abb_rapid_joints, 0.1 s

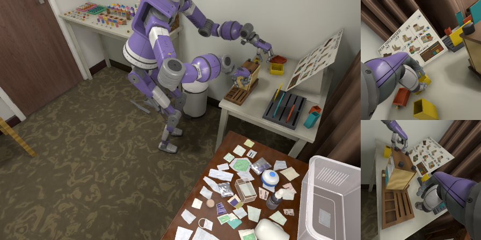R joints 83 64 -80 119 38 -40 42, 500 -162 873, 16 9 -98, 86 49 18, 17, tips 15 31 124, 24 63 125, 6 63 125, -10 40 66. L joints 56 26 -28 90 23 -53 12, 639 162 846, 28 -2 -96, -92 26 -28, 21, tips 15 -29 124, 24 -65 125, 6 -65 125, -10 -40 66. Torso joints 428. Base. Camera 428 -1124 1590, -19 65 -74, 97 24 -3
T_ROB_R: MoveAbsJ [83.4,63.7,-79.8,118.6,37.8,-39.8,42.4], vmax, fine, tool0;
T_ROB_R: g_MoveTo 17.4;
T_ROB_R: Set_thumb [15.1,30.5,124.0];
T_ROB_R: Set_index [23.9,62.9,125.3];
T_ROB_R: Set_middle [6.0,62.9,124.8];
T_ROB_R: Set_ring [-9.9,40.1,66.1];
T_ROB_L: MoveAbsJ [55.5,26.1,-28.0,90.1,22.7,-53.0,12.3], vmax, fine, tool0;
T_ROB_L: g_MoveTo 20.5;
T_ROB_L: Set_thumb [15.1,-29.1,124.3];
T_ROB_L: Set_index [23.9,-64.6,125.4];
T_ROB_L: Set_middle [6.0,-64.6,125.2];
T_ROB_L: Set_ring [-10.0,-40.0,66.0];
Set_torso [428.2];
Set_base [0.0,0.0,0.0];

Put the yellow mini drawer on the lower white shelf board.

T_ROB_R: MoveAbsJ [83.4,63.7,-79.8,118.6,37.8,-39.7,42.4], vmax, fine, tool0;
T_ROB_R: g_MoveTo 17.3;
T_ROB_R: Set_thumb [15.2,30.4,124.1];
T_ROB_R: Set_index [23.9,62.4,125.3];
T_ROB_R: Set_middle [5.9,62.3,124.8];
T_ROB_R: Set_ring [-9.8,40.1,65.4];
T_ROB_L: MoveAbsJ [62.0,22.1,-26.6,76.0,20.5,-51.7,13.8], vmax, fine, tool0;
T_ROB_L: g_MoveTo 20.2;
T_ROB_L: Set_thumb [15.2,-29.1,124.3];
T_ROB_L: Set_index [23.8,-64.6,125.4];
T_ROB_L: Set_middle [6.0,-64.7,125.1];
T_ROB_L: Set_ring [-10.1,-40.9,65.2];
Set_base [0.1,0.1,0.0];
